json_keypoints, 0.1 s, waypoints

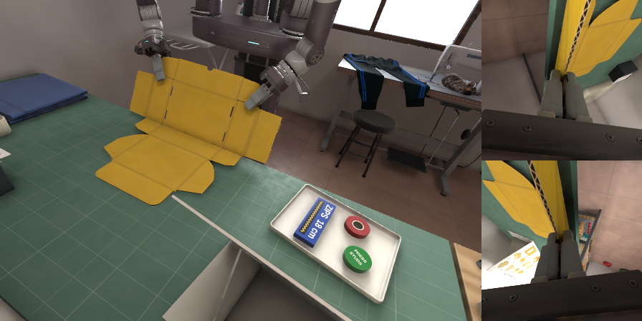R 347 -173 908, 43 51 -74, -87 0 -50, 7. L 348 166 912, 42 -52 -75, 87 -1 49, 7. Base. Camera 993 407 1233, -74 -28 -62, -44 89 12
{"right": {"points": [295.6, -234.6, 997.1, 359.2, -173.1, 914.9, 335.7, -173.0, 901.3]}, "left": {"points": [297.6, 228.1, 1001.4, 359.6, 165.5, 918.7, 335.7, 165.8, 905.2]}, "base": [0.0, 0.0, 0.000]}

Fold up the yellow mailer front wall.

{"right": {"points": [273.2, -232.4, 949.5, 360.2, -172.4, 891.2, 342.9, -172.3, 871.5]}, "left": {"points": [277.5, 227.8, 953.7, 362.9, 165.7, 895.1, 345.1, 165.8, 875.3]}, "base": [-0.1, -0.1, 0.000]}
